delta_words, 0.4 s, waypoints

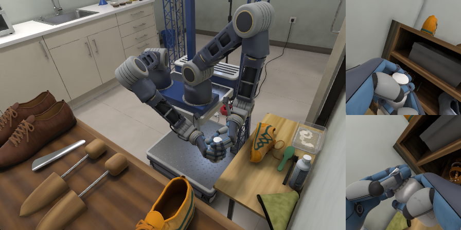R 140 603 542, 95 -3 -32, -32 3 -95, 7, tips 14 28 101, 21 51 102, 4 44 100, -9 47 100. L 96 566 545, -91 32 -27, -29 0 96, 2, tips 16 -31 102, 19 -46 103, 7 -45 103, -9 -38 49. Camera 787, -5 61 79, 100 9 0

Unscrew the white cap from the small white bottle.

R left 2 up 1 tipright 1 close 7t505534481i495481492m500498499r500494498 L up 1 tipaway 0 open 30t498517502i501484501m500481501r500503504
